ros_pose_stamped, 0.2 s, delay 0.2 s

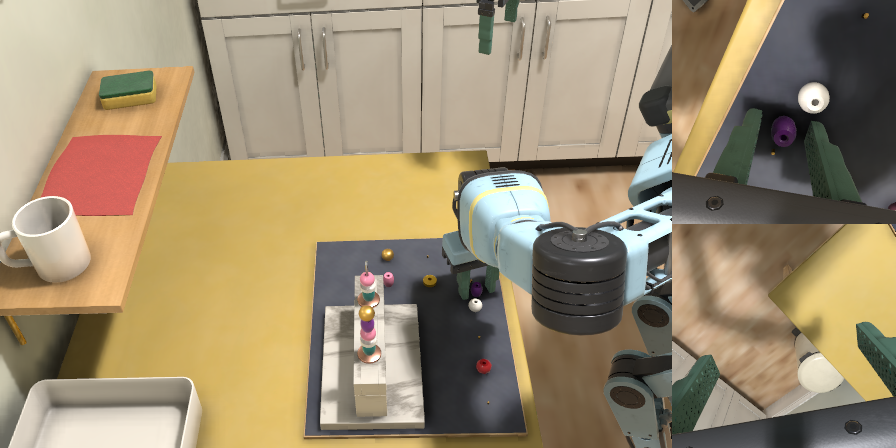R 499 -3 297, 0 0 -100, 0 100 0, 110. L 382 336 26, 0 0 -100, 70 71 0, 36. Camera 110 1140 974, 41 -60 -69, -86 -50 -7
right_pose: {position: {x: 0.4985, y: -0.0033, z: 0.2970}, orientation: {x: 0.000, y: 1.000, z: 0.000, w: 0.001}}
right_gripper: {position: 0.1100}
left_pose: {position: {x: 0.3823, y: 0.3360, z: 0.0259}, orientation: {x: 0.380, y: 0.925, z: 0.000, w: 0.001}}
left_gripper: {position: 0.0360}

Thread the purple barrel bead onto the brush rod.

right_pose: {position: {x: 0.4985, y: -0.0033, z: 0.2970}, orientation: {x: 0.000, y: 1.000, z: 0.000, w: 0.000}}
left_pose: {position: {x: 0.3822, y: 0.3361, z: 0.0268}, orientation: {x: 0.384, y: 0.923, z: 0.000, w: 0.001}}
left_gripper: {position: 0.0000}
